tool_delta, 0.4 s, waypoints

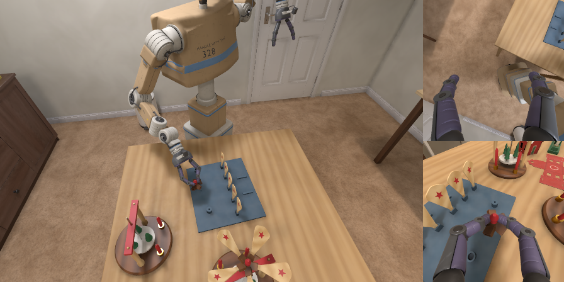R -99 809 547, 48 58 -66, -80 -1 -60, 8, tips 0 -12 145, 0 13 146. L 361 461 1171, 17 94 -30, -83 -3 -56, 126, tips 0 75 146, 0 -74 147. Base. Camera 920, -2 71 70, 100 3 0

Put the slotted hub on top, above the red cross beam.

R562580475498500502492t500503499i500493498 L500501500500500500500 B500500500
